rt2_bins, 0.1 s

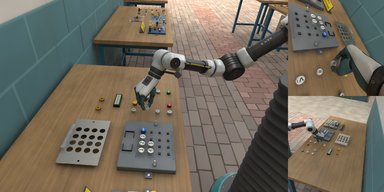R 579 -394 45, 0 0 -100, 97 26 0, 8, tips 15 29 124, 16 60 126, 7 44 69, -10 40 61, -21 40 55. Base. Camera 914 244 608, -37 -73 -58, -90 44 2

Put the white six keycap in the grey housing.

0 134 143 133 128 128 128 255 128 127 128 128 129 129 128 128 127 128 128 128 128 128 128 128 128 128
